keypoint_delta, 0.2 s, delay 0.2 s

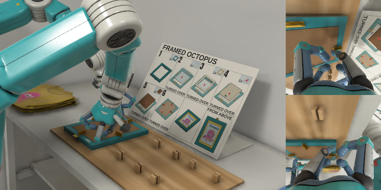R -94 477 998, -22 94 26, -97 -25 6, 6, tips 0 0 123, 20 0 91, 0 20 91, -19 0 91. L -39 484 1192, 39 92 8, 6 -12 99, 7, tips 0 0 123, 19 0 91, 0 -20 91, -19 0 91. Base. Camera 1300, 2 33 95, 100 -7 0

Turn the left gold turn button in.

R500500500495499501504501501i499500500m500500500r500500500 L438497543460517460459509469t500500500i500500500m500500500r500500501
